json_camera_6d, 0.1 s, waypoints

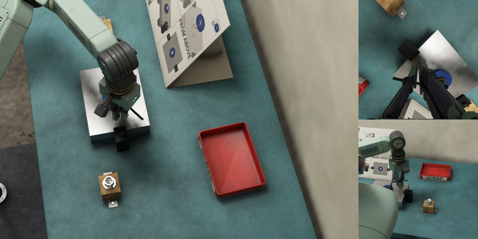R -144 -17 1499, -5 44 90, -83 -51 20, 3. Base. Camera 1443, 4 -44 -90
{"arm": {"position": [-0.144, -0.017, 1.499], "rotation": [-0.549, 0.739, -0.391, -0.834, -0.513, 0.202], "gripper": 0.003}, "base": [0.000, 0.000, 0.000]}

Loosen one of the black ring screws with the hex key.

{"arm": {"position": [-0.122, -0.036, 1.510], "rotation": [-0.533, 0.749, -0.394, -0.845, -0.494, 0.204], "gripper": 0.007}, "base": [0.000, 0.000, 0.000]}
